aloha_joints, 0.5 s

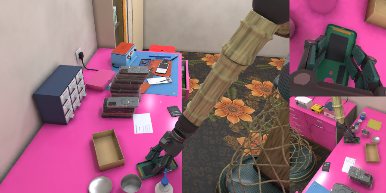R joints 114 -17 -13 112 -1 29 -147, 749 -258 27, 55 -17 -82, -29 -96 0, 60. Torso joints 713. Camera 1152 179 795, -50 -64 -59, -79 61 1
[1.986, -0.291, -0.223, 1.954, -0.018, 0.503, -2.569, 0.54, 0.713]

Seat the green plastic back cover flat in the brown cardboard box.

[2.091, -0.184, -0.210, 2.005, -0.300, 0.541, -2.636, 0.53, 0.713]
